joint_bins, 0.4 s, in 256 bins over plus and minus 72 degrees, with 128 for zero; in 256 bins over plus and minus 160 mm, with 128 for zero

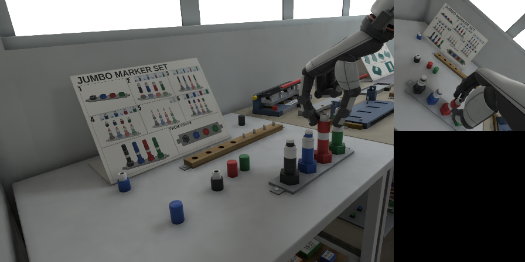R joints 2 -23 129 5 46 -41, 484 43 968, 0 -2 -100, 96 29 -1, 28, tips 21 42 176, 34 91 178, 9 91 178, -14 57 94, -30 56 84. Torso joints 376. Base. Camera 60 553 1167, 87 -37 -32, -42 -90 -10

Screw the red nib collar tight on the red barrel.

140 139 119 149 152 59 53 128 128 128 128 128 128 128 128 128 128 128 128 128 128 128 128 128 128 128
